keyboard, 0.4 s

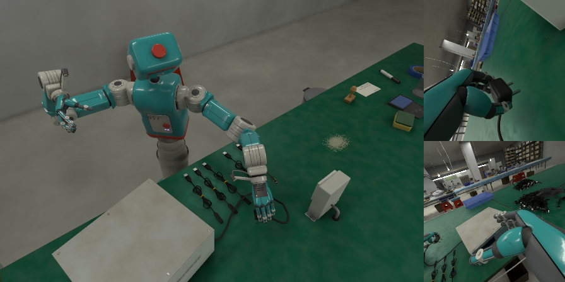R -349 452 560, 90 36 -25, -27 0 -96, 63, tips 10 -8 81, 14 69 82, 3 70 83, -8 70 80, -19 69 68. L 136 663 392, 21 94 -25, 2 25 97, 31, tips 11 -9 82, 13 -50 83, 2 -50 83, -9 -49 81, -18 -46 72. Camera 760, 0 70 72, 100 0 0

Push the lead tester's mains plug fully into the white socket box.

L> d21 r15 w7 k7 q13 j6 x15
